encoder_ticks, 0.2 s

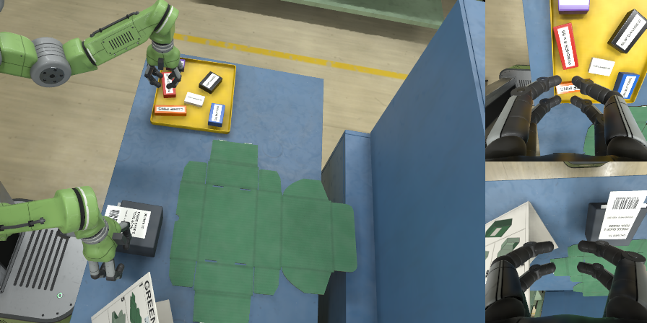R joints -1 -34 66 91 123 144 34, 435 -192 991, 21 0 -98, 1 100 0, 32, tips 18 -24 131, 18 24 131, -18 24 131, -18 -24 131. L joints 29 -15 58 69 124 142 -83, 432 393 930, 2 2 -100, 100 3 2, 15, tips 18 16 146, 18 -15 146, -18 -15 146, -18 15 146. Torso joints 778. Base. Camera 617 -533 2064, 6 52 -85, 99 11 13
2035,1663,2797,3085,3444,3687,2439,32,18,-24,131,18,24,131,-18,24,131,-18,-24,131,2378,1878,2703,2833,3461,3666,1105,15,18,16,146,18,-15,146,-18,-15,146,-18,15,146,778,0,0,2048

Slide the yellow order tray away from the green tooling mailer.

2036,1661,2797,3086,3444,3687,2439,32,18,-24,131,18,24,130,-18,24,130,-18,-24,130,2394,1851,2655,2873,3503,3611,1130,8,18,12,145,18,-7,144,-18,-8,144,-18,8,144,778,0,0,2048
